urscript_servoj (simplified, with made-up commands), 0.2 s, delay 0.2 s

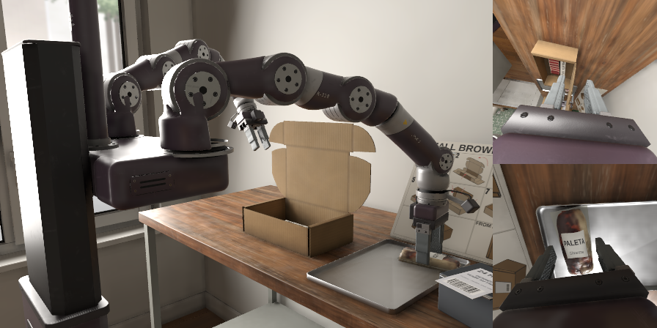R joints 18 84 8 37 0 51 -117, 584 -357 30, -1 0 -100, -99 -16 1, 76. L joints 18 68 -10 62 -149 -76 60, 580 243 240, -4 -53 -85, 100 -1 -4, 38. Torso joints 859. Base. Camera -330 -828 411, 61 78 -16, 78 -62 -3
right: servoj([0.3119, 1.4668, 0.1408, 0.6394, 0.0003, 0.8974, -2.0421])
right: rq_move(50)
left: servoj([0.3194, 1.1899, -0.1780, 1.0786, -2.6054, -1.3212, 1.0473])
left: rq_move(151)
set_torso([0.859])
set_base([0.000, 0.000, 0.0000])

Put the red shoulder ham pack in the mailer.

right: servoj([0.3122, 1.5030, 0.1338, 0.6150, 0.0015, 0.8850, -2.0517])
right: rq_move(85)
set_base([0.000, 0.000, -0.0001])
